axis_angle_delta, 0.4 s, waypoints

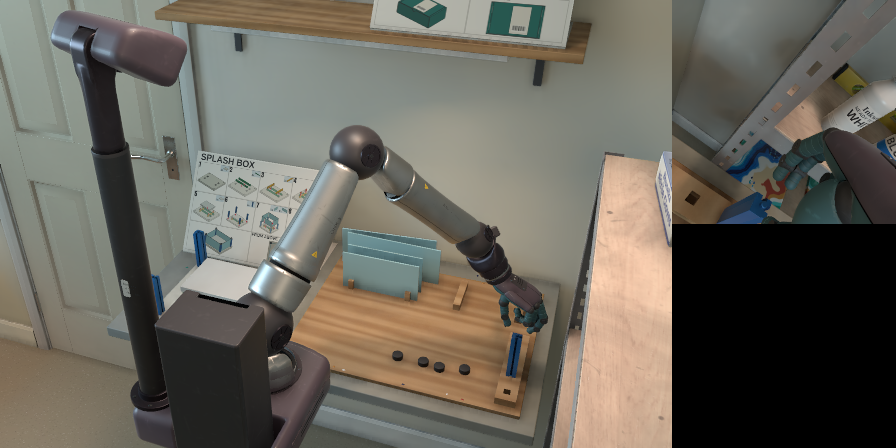R 471 -416 179, 0 -1 -100, 3 -100 1, 34, tips 15 22 124, 24 71 125, 6 71 125, -10 40 66, -21 40 59. Base. Camera -816 -474 1202, 80 30 -53, 35 -94 -1

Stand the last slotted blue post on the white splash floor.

position: 0.0 0.2 -4.9; rotation: 0.36 0.05 -0.93 1.7; gripper: 3.4; thumb: 0.0 0.0 0.0; index: -0.1 0.0 0.0; middle: 0.1 -0.1 0.0; ring: 0.0 0.0 0.0; little: 0.0 0.0 0.0
